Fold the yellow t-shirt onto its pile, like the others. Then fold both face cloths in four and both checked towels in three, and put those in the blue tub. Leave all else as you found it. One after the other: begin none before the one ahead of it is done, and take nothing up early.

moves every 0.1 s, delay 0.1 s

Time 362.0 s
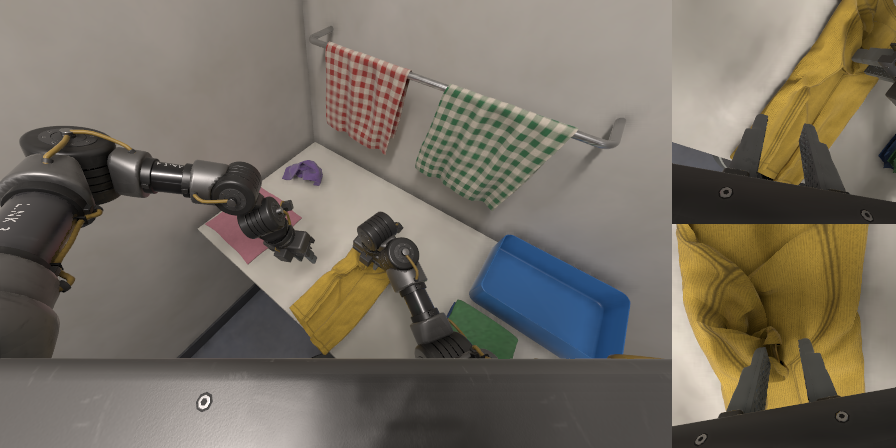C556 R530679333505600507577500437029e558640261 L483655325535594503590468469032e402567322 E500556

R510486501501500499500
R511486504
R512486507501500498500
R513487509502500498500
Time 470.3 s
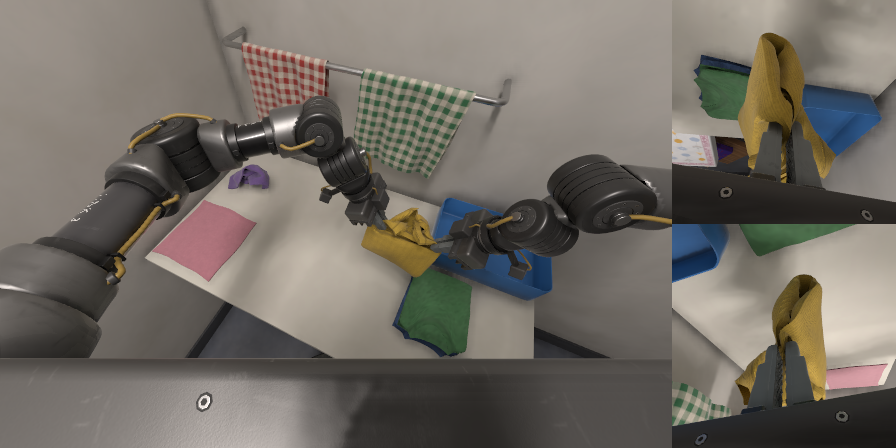C556 R563627319465587534450513414005e648558287 L535626334549587496536484592007e441568329 E500556

R533500495501499499500 L530499495
R534500495501499498500 L530499494500498501500
R533500495 L529499494
R533501494500499499500 L529500495
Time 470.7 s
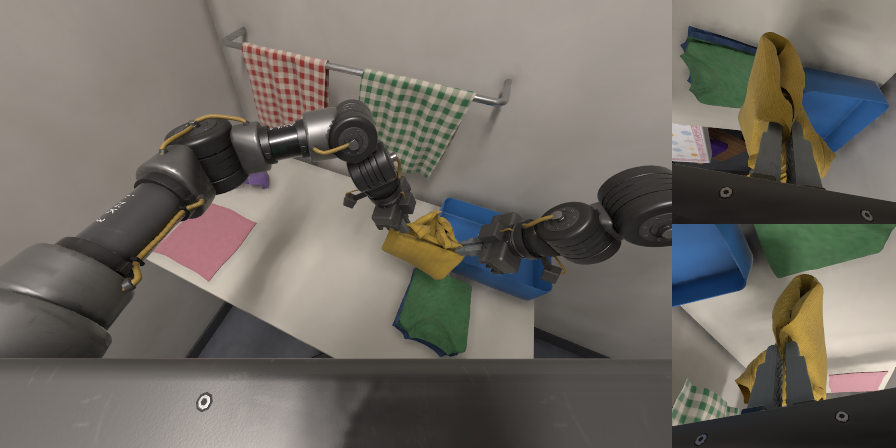C556 R577627317466587535452515414005e656556269 L548626331549587496534485593007e454567327 E500556

R532502495501498499500 L529501495501500500500
R533503495501498498500 L529503495
R533503495 L529504496501501501500
R531504496500499499500 L527503497
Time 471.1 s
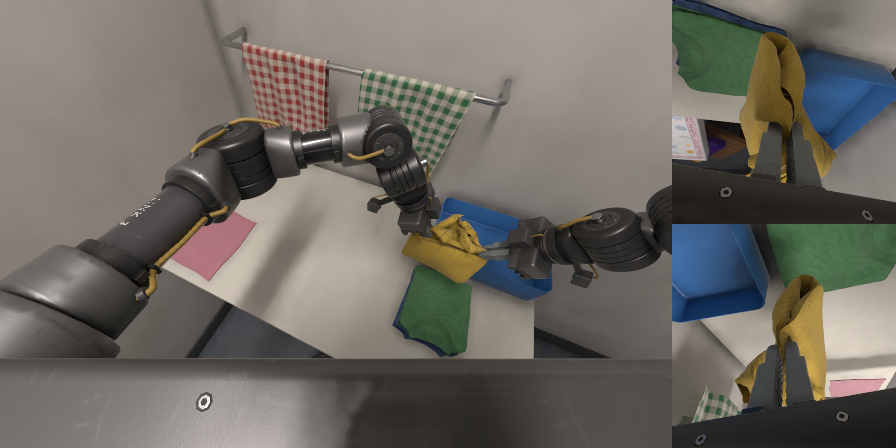C556 R590628315466587535454517413005e661553253 L562627329549587496535484592007e468567324 E500556

R527504497501498499500 L523503497
R522503498 L518503498501500500500
R516502498 L512502499
R509501499500500498500
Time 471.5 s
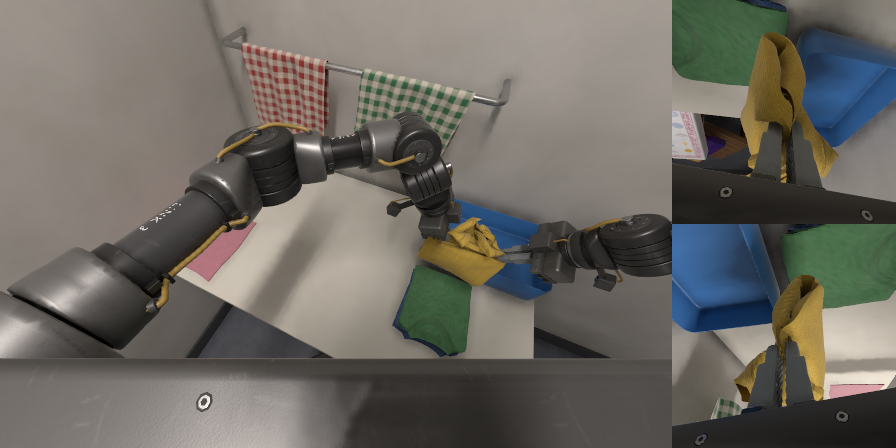C556 R599629314465587535456517412005e662551245 L570629327549587497535484592007e476566321 E500556

L500500501
hold
hold
hold
hold
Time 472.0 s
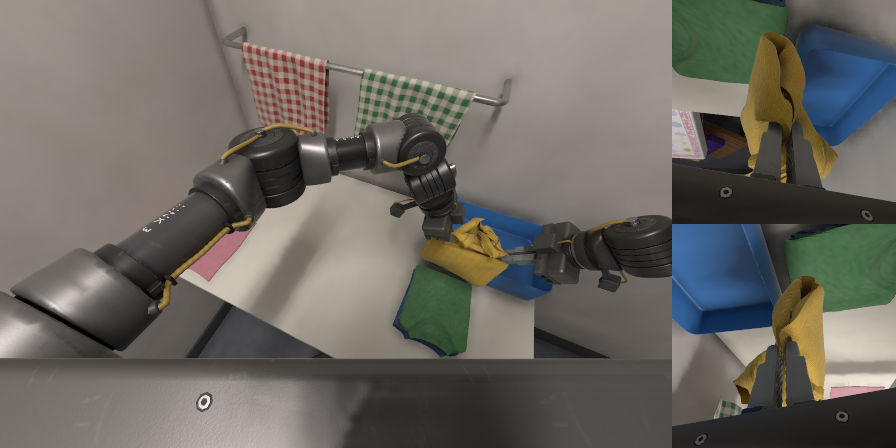C556 R600629314466587535456518412005e662551245 L571629327549587497535484592007e477566321 E500556

hold
hold
R500505500500499499500 L498505501501501501500
R499512500500498499500 L498512501502502501500
R498518500500497499500 L497518500502504501500
